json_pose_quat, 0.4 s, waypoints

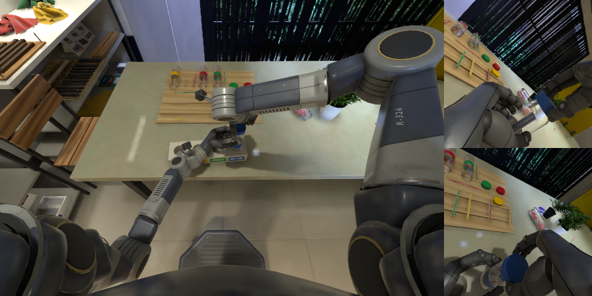R 508 -60 181, 0 -1 -100, 83 -56 1, 44, tips 13 17 124, 24 75 125, 6 77 126, -10 43 56, -22 42 51. L 507 -47 118, 6 -100 0, -100 -6 -2, 40, tips 16 -19 124, 21 -73 125, 4 -74 125, -12 -73 122, -27 -82 110. Base. Head 0 57. Camera 103 1 670, 54 0 -84, 0 -100 0
{"right": {"position": [0.508, -0.060, 0.181], "rotation": [0.005, 0.882, 0.471, 0.000], "gripper": 0.044, "thumb": [0.013, 0.017, 0.124], "index": [0.024, 0.075, 0.125], "middle": [0.006, 0.077, 0.126], "ring": [-0.010, 0.043, 0.056], "little": [-0.022, 0.042, 0.051]}, "left": {"position": [0.507, -0.047, 0.118], "rotation": [0.480, 0.510, -0.491, 0.518], "gripper": 0.040, "thumb": [0.016, -0.019, 0.124], "index": [0.021, -0.073, 0.125], "middle": [0.004, -0.074, 0.125], "ring": [-0.012, -0.073, 0.122], "little": [-0.027, -0.082, 0.110]}, "base": [0.000, 0.000, 0.000], "head": [0.000, 0.999]}

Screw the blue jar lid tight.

{"right": {"position": [0.507, -0.059, 0.184], "rotation": [0.004, 0.884, 0.467, 0.001], "gripper": 0.056, "thumb": [0.014, 0.008, 0.124], "index": [0.024, 0.083, 0.125], "middle": [0.006, 0.084, 0.126], "ring": [-0.010, 0.042, 0.057], "little": [-0.022, 0.041, 0.052]}, "left": {"position": [0.508, -0.046, 0.118], "rotation": [0.478, 0.513, -0.488, 0.520], "gripper": 0.051, "thumb": [0.015, -0.012, 0.124], "index": [0.021, -0.080, 0.126], "middle": [0.004, -0.081, 0.125], "ring": [-0.012, -0.081, 0.121], "little": [-0.027, -0.087, 0.110]}, "head": [-0.001, 0.997]}
